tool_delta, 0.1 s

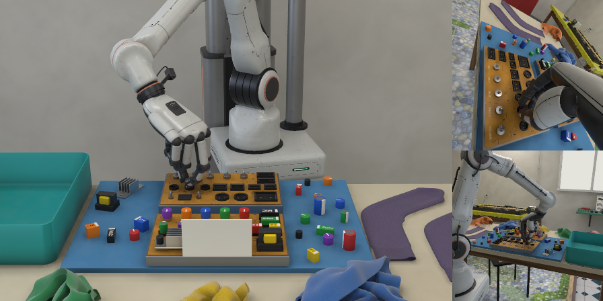R -93 618 1391, 0 100 0, 81 0 -58, 2, tips 21 55 176, 34 79 178, 8 79 177, -14 58 81, -31 59 73. Base. Camera 684, 0 37 93, 100 1 0

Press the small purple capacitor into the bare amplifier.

R501500508500500500498t502523491i497488495m500490495r500501499l500500499 B500500500
